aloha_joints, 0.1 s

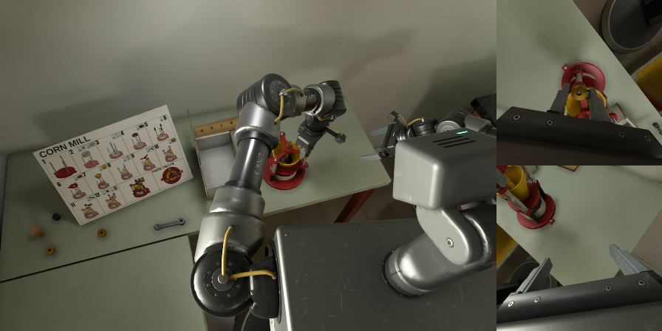R joints 71 50 -100 89 -30 4 -115, 586 -260 136, 31 54 -79, 87 -50 0, 108. L joints 95 -12 -127 66 -56 18 -143, 555 -23 174, 0 0 -100, -70 72 0, 35. Torso joints 871. Base. Camera -37 243 1128, 49 -6 -87, -7 -100 2
[1.651, -0.210, -2.208, 1.156, -0.985, 0.320, -2.504, 0.32, 1.239, 0.869, -1.746, 1.552, -0.525, 0.073, -2.003, 0.98, 0.871, 0.000, 0.000, 0.000]

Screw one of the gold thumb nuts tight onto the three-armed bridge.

[1.639, -0.204, -2.180, 1.148, -1.014, 0.303, -2.401, 0.36, 1.239, 0.869, -1.745, 1.552, -0.525, 0.072, -2.003, 0.98, 0.871, 0.000, 0.000, 0.000]
